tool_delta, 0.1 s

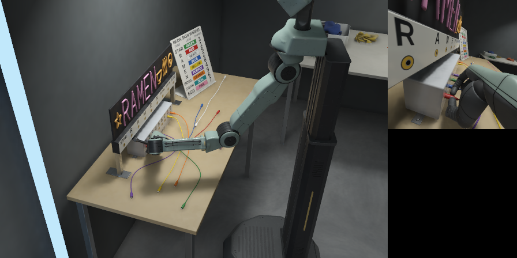R -225 1405 1777, -35 86 36, 38 -22 90, 0, tips 21 41 129, 25 67 132, 8 54 76, -14 51 67. Base. Camera 2305, 0 59 81, 100 0 0

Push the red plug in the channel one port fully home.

R500500501500500500504t500497500i500503500m500500500r500500500 B500500500
